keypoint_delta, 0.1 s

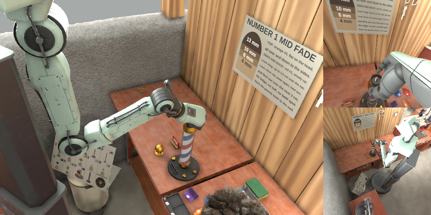R 164 752 823, 5 88 47, 100 -1 -9, 33, tips 19 20 149, 20 92 150, 8 52 89, -13 48 80. Base. Camera 1836, 3 64 77, 100 -5 0

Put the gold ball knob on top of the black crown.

R502487519505500499496500500t500499500i500499500m500500500r500500500 B500500500
